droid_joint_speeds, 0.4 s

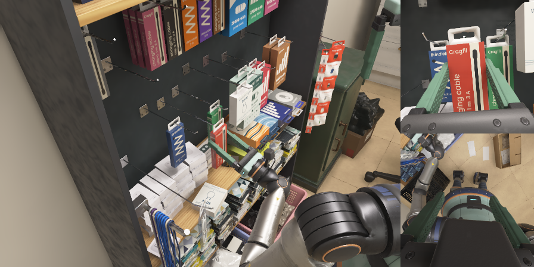R joints 162 -6 -113 58 -15 108 -119, 281 48 604, 0 0 -100, 0 -100 0, 80. L joints 5 24 -26 107 -85 -73 -94, 492 356 288, 67 66 35, 70 -71 0, 59. Torso joints 373. Camera -234 461 930, 76 -5 -65, -11 -99 -5

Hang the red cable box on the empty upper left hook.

[0.00, -0.01, 0.00, -0.01, 0.00, 0.01, 0.00, 0.00, -0.17, 0.13, 0.06, 0.46, 0.12, -0.06, -0.27, 0.30, -0.002]
